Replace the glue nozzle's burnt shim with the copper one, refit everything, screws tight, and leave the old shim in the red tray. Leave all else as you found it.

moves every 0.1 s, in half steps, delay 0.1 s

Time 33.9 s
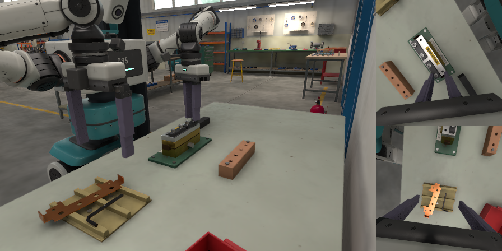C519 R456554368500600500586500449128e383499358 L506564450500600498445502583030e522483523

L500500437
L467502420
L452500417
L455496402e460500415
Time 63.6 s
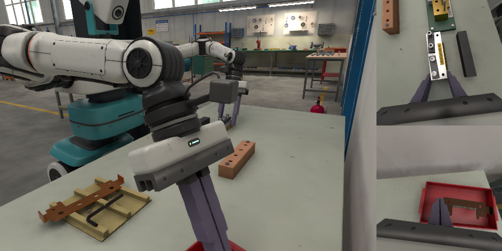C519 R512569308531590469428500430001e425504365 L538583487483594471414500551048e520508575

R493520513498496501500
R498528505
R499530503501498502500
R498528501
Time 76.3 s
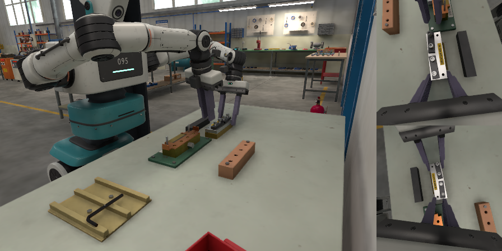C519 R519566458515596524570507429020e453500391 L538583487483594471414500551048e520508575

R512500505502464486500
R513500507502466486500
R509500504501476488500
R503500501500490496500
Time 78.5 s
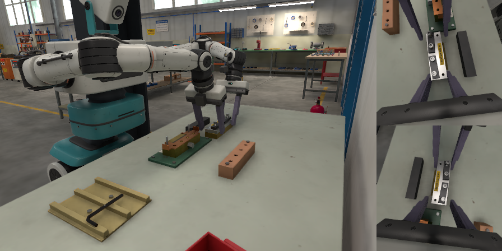C519 R521581459517594530586500449070e454511389 L538583487483594471414500551048e520508575

R499510498
hold
hold
R500498500500500500460
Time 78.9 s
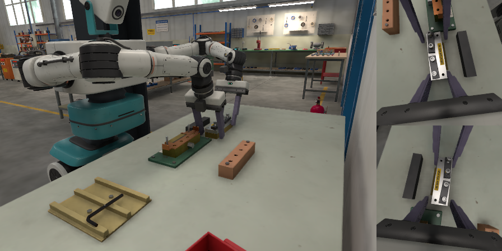C519 R521583459518594529586500449070e454511388 L538583487483594471414500551048e520508575

R500498500500500500460
R500500500500500500460
R500500500
R500500500500500500460
R500500500500500500490
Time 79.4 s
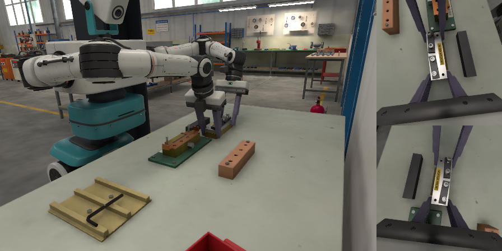C519 R521583459518594529586500449048e454511389 L538583487483594471414500551048e520508575

R500500500500500500490
R500482500500500500490 L497480499
R499454498e496470502 L496450497
R493424490 L492420488
R479410477 L479408475
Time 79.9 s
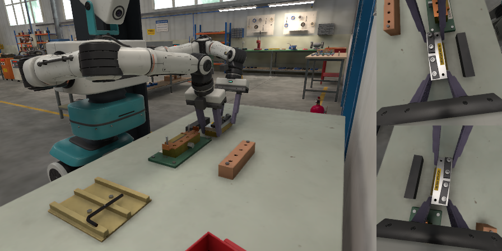C519 R521577458517594530586501449048e453507388 L538577487482594472414499551048e520506574

R467418461 L464416460
R455432446 L453430445
R446452437 L444452436e511464459
R439474432 L438472430e513466449
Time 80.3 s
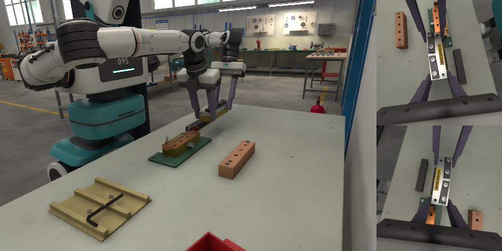C519 R513562449518594530586500449048e442500378 L529562477483594472414500551048e522498567

R437488428 L437488427e514472444
R437492427 L436492425e513474437
R437492428 L436492425e510474435
R437492428 L435492428e505474430
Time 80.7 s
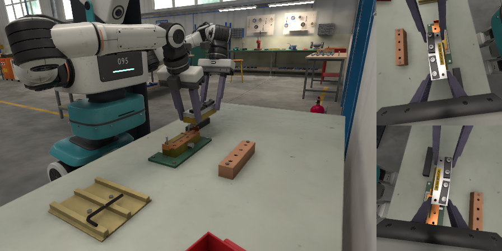C519 R499561432518594530586500449048e425502365 L516560461483594472414500551048e525492553

R444494436 L443494435e504480436
R454498449 L454498447e503486447
R471506470 L470506466e503496465
R487514487 L486514485e504506485
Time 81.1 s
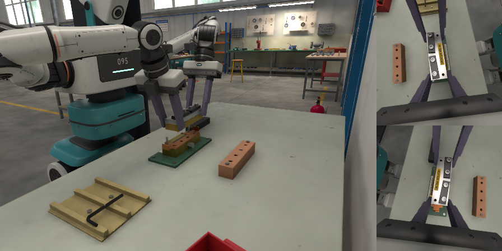C519 R488562419518594529586500449048e412504359 L504561447483594472414500551048e526488540

R497510499 L496512496e503506501
R501500502
R502494504
hold
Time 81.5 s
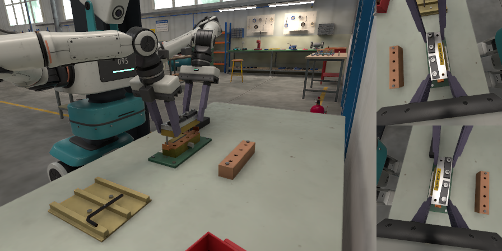C519 R486565418517594529586500449048e411506359 L503564446482594472414499551048e526489539

hold
R502496504 L501494502
R503498505 L501498502
R502502504 L501502502
R502504504 L501502502
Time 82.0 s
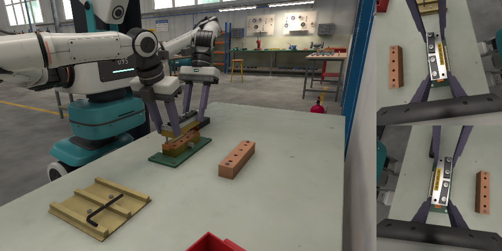C519 R487566418517594529586500449048e411506359 L503565446482594472414499551048e526489539

R502504504 L500504500
R502504504 L500504500
R502506504 L500504500
R502506504 L500504500
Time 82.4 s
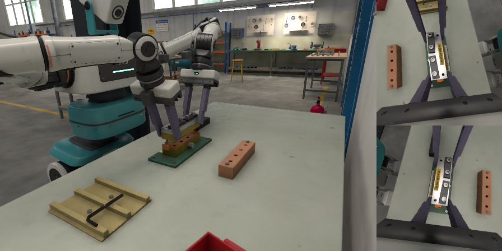C519 R487568418517594529586500449048e411507359 L503568446482594472414499551048e526490539

R502506504 L500504500
R502504504 L500504500
R502504504 L500504500
R502504504 L501504502
